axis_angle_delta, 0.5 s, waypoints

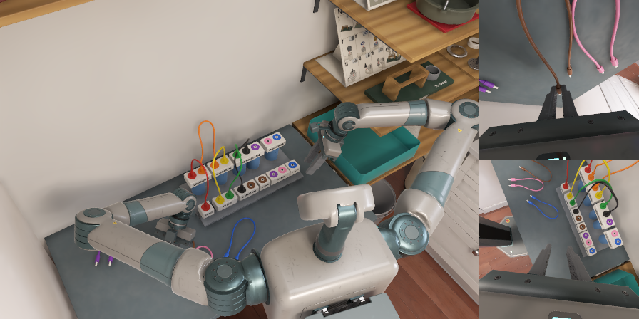R 492 -188 318, 9 29 -95, 96 -27 0, 40. L 373 364 76, -49 40 -77, -63 -78 0, 13. Base. Camera -345 375 1559, 59 -21 -78, -30 -95 3

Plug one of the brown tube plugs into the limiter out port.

right position: 0.0 -0.1 0.0
left position: 7.1 -5.8 18.3; rotation: -0.58 -0.71 -0.39 7.2; gripper: 0.0
base: 0.0 0.0 0.0
